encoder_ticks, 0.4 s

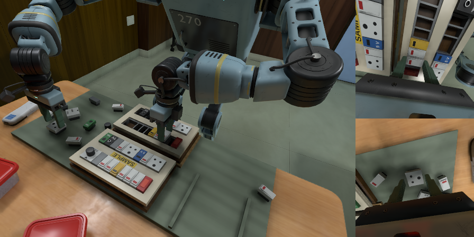R joints 112 44 -96 81 79 -70 39, 591 -298 63, 0 0 -100, 2 -100 0, 52. L joints 110 22 -98 105 67 -80 -4, 454 52 82, 0 1 -100, -100 0 0, 42. Torso joints 181. Base. Camera 869 272 519, -72 -31 -62, -47 88 9
3317,2546,959,2973,2945,1255,2493,52,3299,2298,930,3239,2814,1134,2002,42,181,0,0,2048

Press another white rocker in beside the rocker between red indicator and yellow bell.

3316,2542,960,2967,2947,1255,2489,52,3273,2294,919,3210,2789,1161,1989,31,181,0,0,2048
